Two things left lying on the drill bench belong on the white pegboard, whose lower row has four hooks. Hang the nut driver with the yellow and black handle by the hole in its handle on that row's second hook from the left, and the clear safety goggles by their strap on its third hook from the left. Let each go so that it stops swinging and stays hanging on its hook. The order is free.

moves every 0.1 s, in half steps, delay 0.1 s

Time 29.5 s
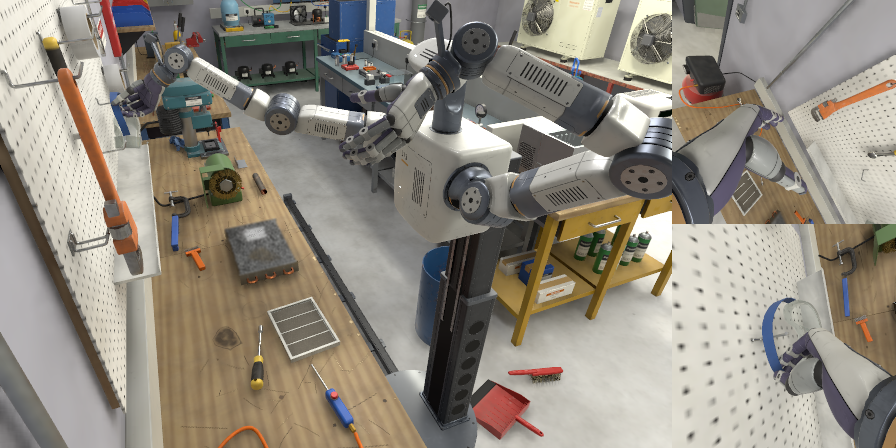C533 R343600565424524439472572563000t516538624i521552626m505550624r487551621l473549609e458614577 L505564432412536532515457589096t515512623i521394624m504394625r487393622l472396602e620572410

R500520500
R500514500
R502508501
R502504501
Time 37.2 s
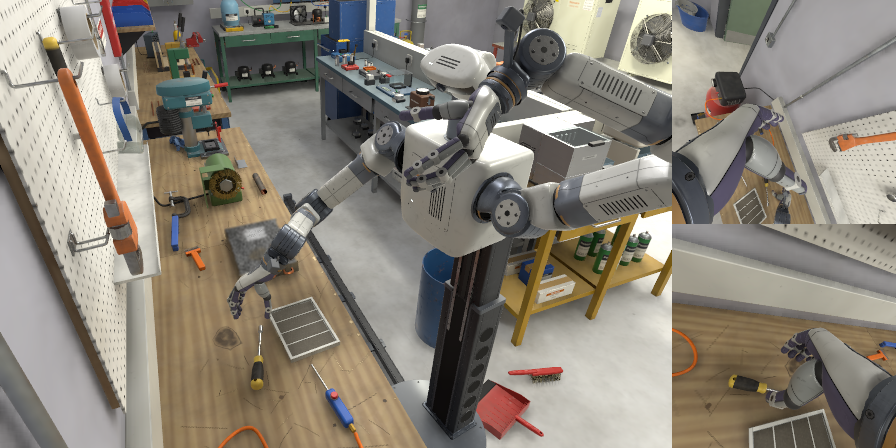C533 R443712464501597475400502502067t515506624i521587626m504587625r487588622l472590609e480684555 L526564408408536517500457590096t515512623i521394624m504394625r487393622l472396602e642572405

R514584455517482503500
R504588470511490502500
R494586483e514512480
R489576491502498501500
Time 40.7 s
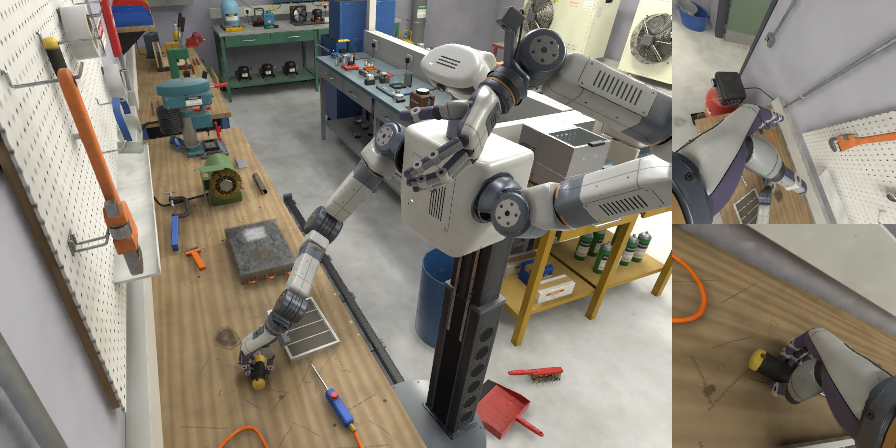C533 R443751456502599486400500490028t515522625i521565626m504565625r487562622l472563609e488690546 L526564408408536518500457590096t515512623i521394624m504394625r487393622l472396602e642572405

Rt505546479i499476490m500489495r501493497
R500500500i499476490r501494498l501497499
Ri500473489m501488495
R499492502
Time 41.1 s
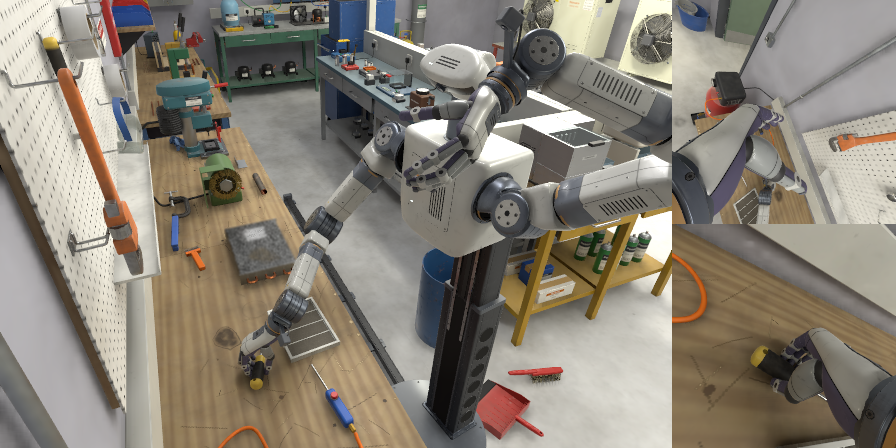C533 R443751456502599486400500490024t517526624i522566626m503564625r488561622l472561609e488690546 L526564408408536518500457590096t515512623i521394624m504394625r487393622l472396602e642572405

R501484503t502542480
R501466505t501544479i491475490m500490496r500494498e486490513
R504446505
R504420509499500502500
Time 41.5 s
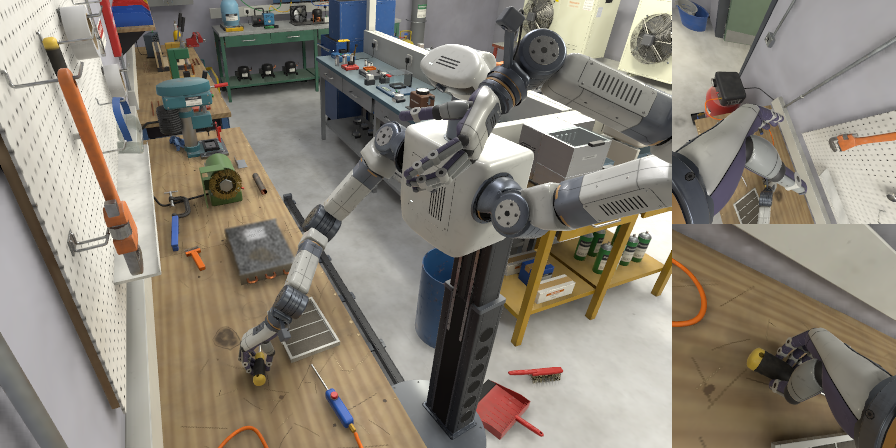C533 R444744457502599486400500491022t517527623i519565626m503563625r487560622l473561609e486689548 L526564408408536518500457590096t515512623i521394624m504394625r487393622l472396602e642572405

R505400515499502502500t503541481i501473489m501489496r501494498
R494394522499506502500e474476522
R481394528500510504500e471472518
R472394532499514506500t501540481i504472488m502488495e471470518
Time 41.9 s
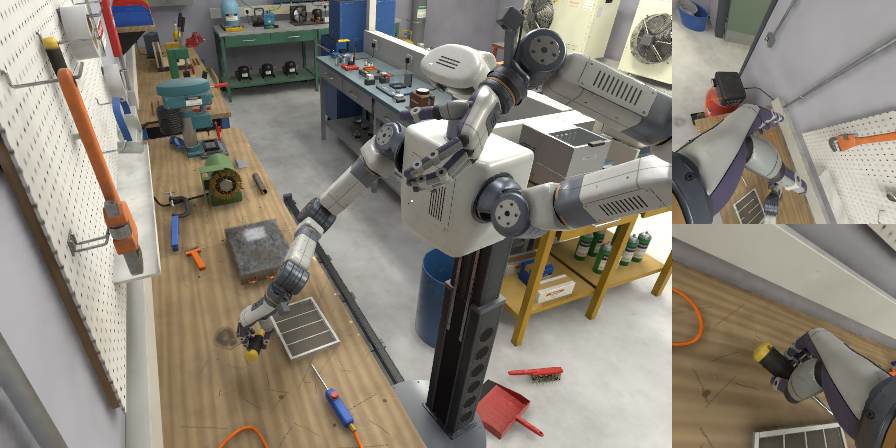C533 R442723461498599484400498495022t518528623i516566626m503563625r488559621l473560608e481685553 L526564408408536518500457590096t515512623i521394624m504394625r487393622l472396602e642572405

R469398533497514505500
R468398535497514505500t500540481i503471488r500495498
R470398536499514506500
R471396534499516506500e470464503
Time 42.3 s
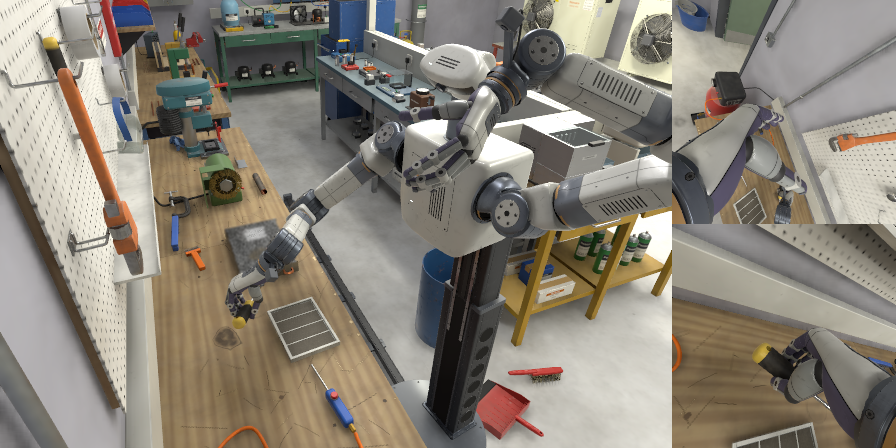C533 R436701468492598482400493505022t517528623i517566626m504563625r487559622l473560608e476679556 L526564408408536518500457590096t515512623i521394624m504394625r487393622l472396602e642572404

R469396533497516505500
R469396533496516507500t499540481
R471398534498518508500
R471398534498520508500
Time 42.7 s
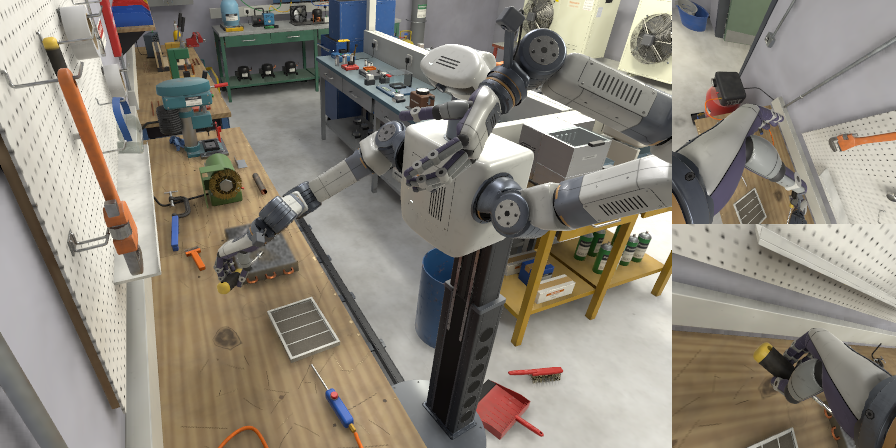C533 R429680475485597481402489518022t516528623i516566626m504563625r487559622l473560608e470671555 L526564408408536518500457590096t515512623i521394624m504394625r487393622l472396602e642572405

R469396533495520509500e472454493
R471396534495522509500e471450490
R471398534496524511500t499539482e465430500
R471400530496524511500e452382527
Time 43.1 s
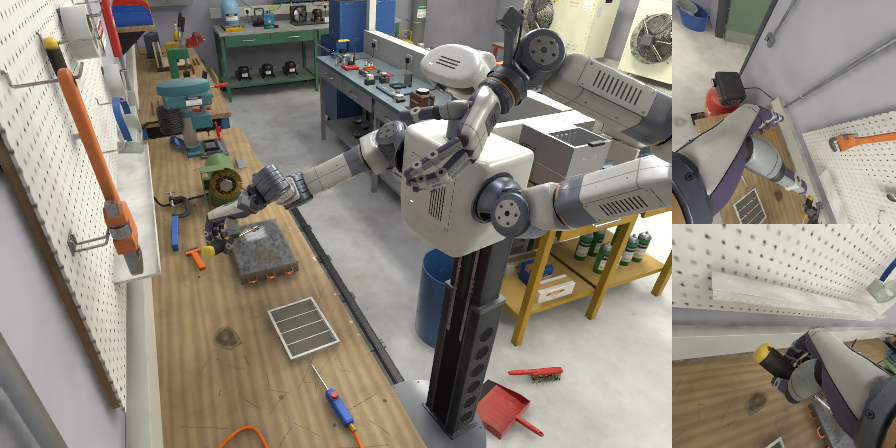C533 R423658482476595480407483534022t516528623i516566626m504563625r487559622l473560608e464660554 L526564408408536518500457590096t515512623i521394624m504394625r487393622l472396602e642572405

R470400531496526511500e452344544
R473400535494528510500e468342544
R473398535493528512500e484350532
R473394535493530512500e498356524
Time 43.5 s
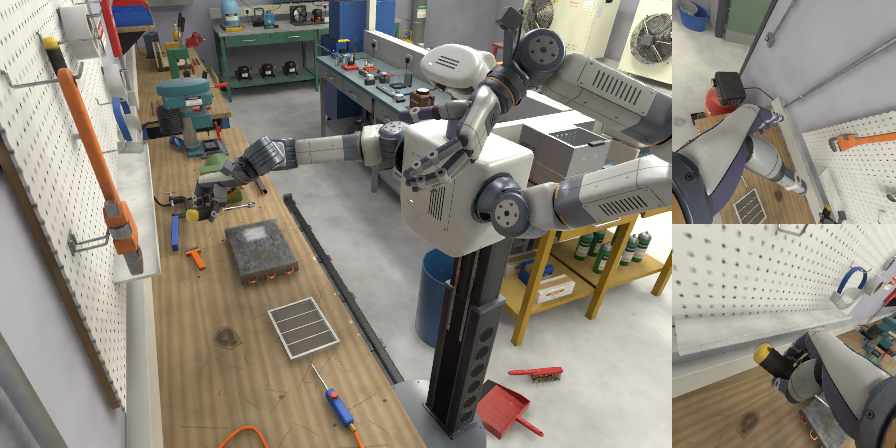C533 R416637489464591482418477552022t515528623i516565626m504563625r487560622l473560608e457629562 L526564408408536518500457590096t515512623i521394624m504394625r487393622l472396602e642572405

R473394535493532512500t498540481i503471487e508368514
R472392532492534514500e516376505
R472396532492534514500i501472488e523388497
R471394530494532515500t500541481i497477491r501492497e527396490
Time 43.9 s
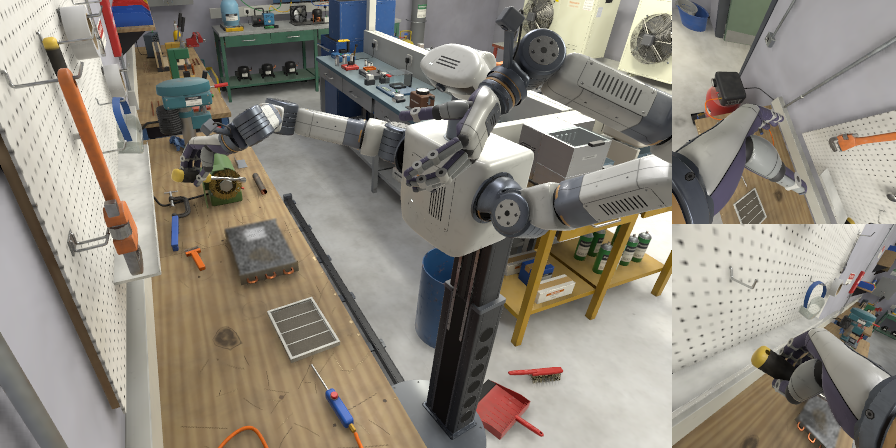C533 R409615497451586487435474571022t512525624i526562625m505563625r487562622l474562609e459603564 L526564408408536518500457590096t515512623i521394624m504394625r487393622l472396602e642572405

R471398530494532515500t502543481i494482493m500490495e530408485
R465408524495530513500t504544480i493485494e530416476
R458420517494526510500t505543481i495481493e532424468
R444448500496518507500i498478491m500489495e524446459
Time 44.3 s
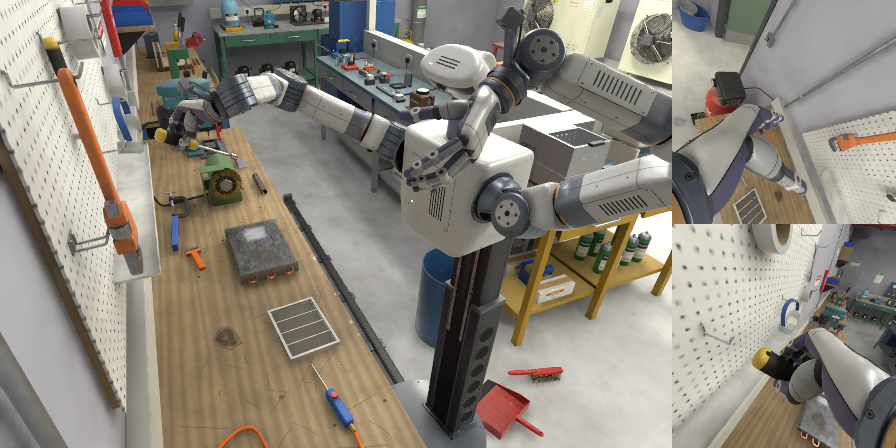C533 R402596502442581495454473585023t512526623i522564626m504564625r487562622l473562609e466585559 L526564408408536517500457590096t515512623i521394624m504394625r487393622l472396602e642572405

R436478486e508478451
R444498481501502503500i497476490m501488495e499500458
R461506484e497506470
R482506492
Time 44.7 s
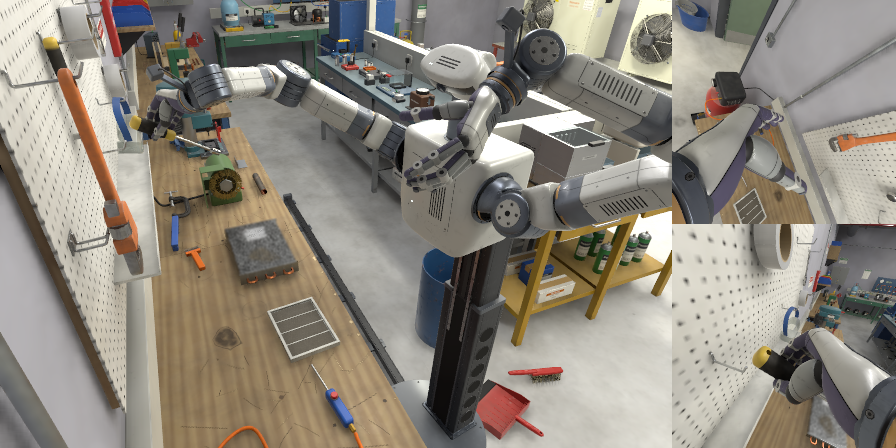C533 R390593499440580497458472587022t512527623i519564625m504563625r487561622l472561609e467582551 L526564408408536518500457590096t515512623i521394624m504394625r487393622l472396602e642572405

R497500498t505541481i501474489
hold
hold
hold
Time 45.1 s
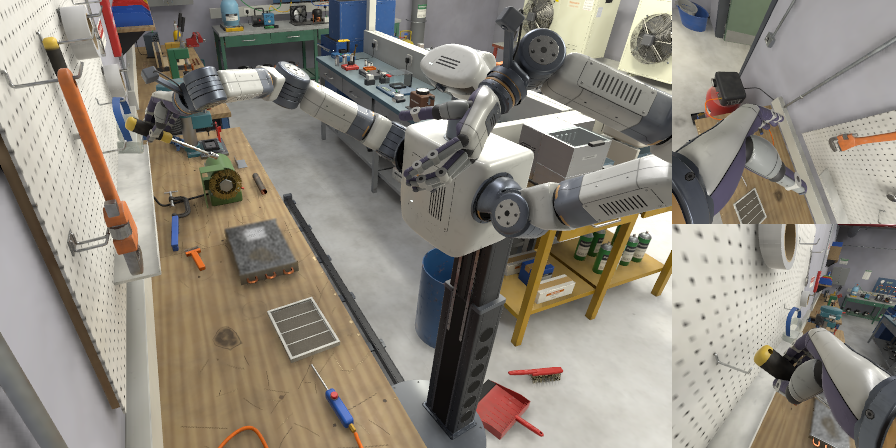C533 R390593499440580496458472586022t513526623i516564625m504563625r487560622l473560608e467583550 L526564408408536518500457590096t515512623i521394624m504394625r487393622l472396602e642572405

hold
R498502499
R498502499
hold
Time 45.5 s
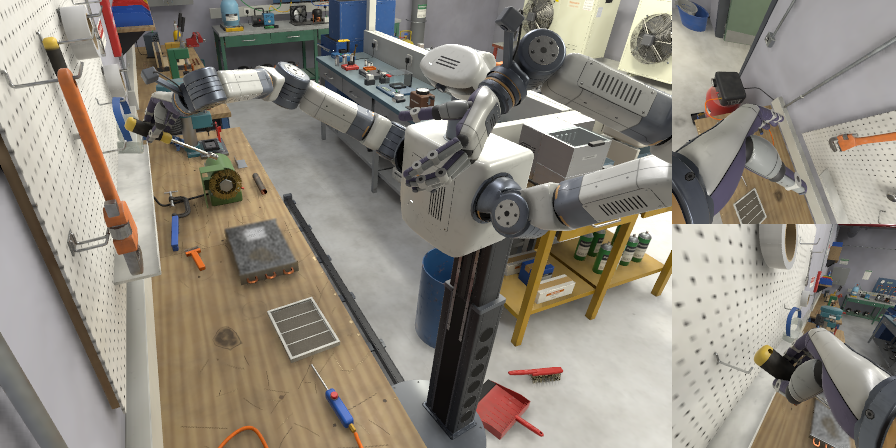C533 R389594499440580497458472586022t513526623i516564625m504563625r487560622l473560608e467583550 L526564408408536518500457590096t515512623i521394624m504394625r487393622l472396602e642572405

hold
hold
hold
R501500498501500498500t505541481i503473488
R499502497505500499500
